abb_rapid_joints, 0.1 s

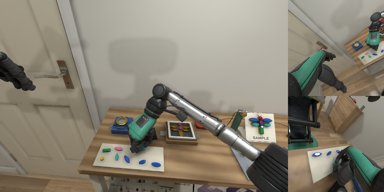R joints 76 11 -61 68 94 -94 -78, 493 42 14, 0 -1 -100, -66 76 -1, 1, tips 18 34 107, 19 56 108, 7 44 68, -10 40 61, -21 40 55. L joints 106 89 -49 131 95 -97 42, 380 301 296, 0 0 -100, -100 0 0, 96, tips 15 12 123, 21 -106 124, 4 -106 125, -13 -107 122, -28 -104 102. Torso joints 187. Base. Camera 182 7 435, 85 7 -52, 7 -100 -1
T_ROB_R: MoveAbsJ [75.8,11.0,-61.4,68.4,94.2,-94.1,-78.3], vmax, fine, tool0;
T_ROB_R: g_MoveTo 1.0;
T_ROB_R: Set_thumb [17.8,33.8,106.7];
T_ROB_R: Set_index [19.0,56.1,108.4];
T_ROB_R: Set_middle [6.6,43.6,68.1];
T_ROB_R: Set_ring [-9.6,40.1,60.8];
T_ROB_R: Set_little [-21.1,39.5,55.2];
T_ROB_L: MoveAbsJ [106.4,88.7,-49.5,131.0,95.2,-97.0,42.4], vmax, fine, tool0;
T_ROB_L: g_MoveTo 96.0;
T_ROB_L: Set_thumb [15.1,12.0,123.1];
T_ROB_L: Set_index [21.1,-105.7,124.2];
T_ROB_L: Set_middle [4.0,-106.2,125.3];
T_ROB_L: Set_ring [-12.5,-106.9,121.5];
T_ROB_L: Set_little [-28.1,-104.4,102.2];
Set_torso [187.2];
Set_base [0.0,0.0,0.0];

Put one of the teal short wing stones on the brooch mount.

T_ROB_R: MoveAbsJ [73.4,17.2,-58.8,76.2,91.8,-87.9,-64.8], vmax, fine, tool0;
T_ROB_R: g_MoveTo 0.0;
T_ROB_R: Set_thumb [18.1,36.3,105.8];
T_ROB_R: Set_index [19.0,53.6,107.2];
T_ROB_R: Set_middle [6.6,43.5,67.2];
T_ROB_R: Set_ring [-9.6,40.9,60.5];
T_ROB_R: Set_little [-20.9,40.2,54.4];
T_ROB_L: MoveAbsJ [106.4,88.6,-49.5,131.0,95.2,-97.0,42.5], vmax, fine, tool0;
